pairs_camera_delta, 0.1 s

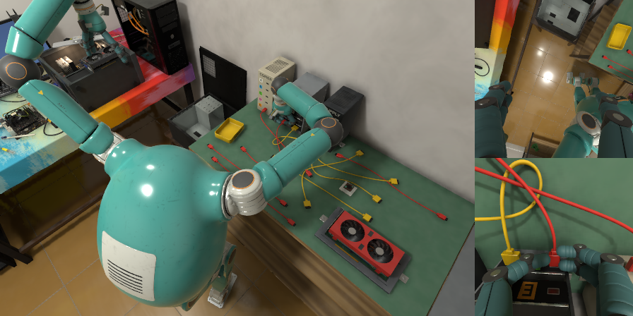R 211 -161 1246, 19 50 85, -77 -46 44, 9, tips 0 -13 130, 12 11 130, -12 14 131. L -453 -360 943, 4 61 79, 91 29 -28, 126, tips 0 75 145, 12 -74 147, -12 -74 147. Base. Camera 1722, -4 -62 -79

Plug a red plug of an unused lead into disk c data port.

R: position x=+8 y=-7 z=+6 rotation rx=+0.2 ry=+0.2 rz=+0.0 grip=-9 thumb thumb_x=+0 thumb_y=+12 thumb_z=-7 index index_x=+0 index_y=-8 index_z=-4 middle middle_x=+0 middle_y=-12 middle_z=-6 | L: position x=+1 y=-1 z=+1 rotation rx=-0.1 ry=-0.1 rz=+0.1 | base forward=+0 left=+0 turn_left=+0.0
